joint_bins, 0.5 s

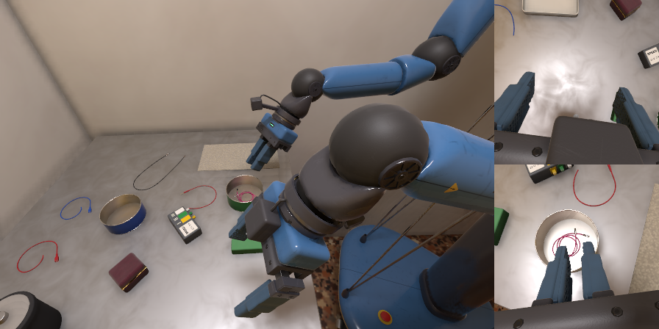R joints -32 17 77 9 -55 165, 572 121 97, 46 44 -77, 69 -72 0, 17. L joints 26 -2 116 0 -79 0, 492 417 174, 51 26 -82, 44 -90 0, 94. Torso joints 762. Camera 424 547 483, 28 -70 -65, -94 -32 -6

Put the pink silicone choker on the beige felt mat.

121 183 28 118 137 137 45 128 127 129 128 128 128 255 128
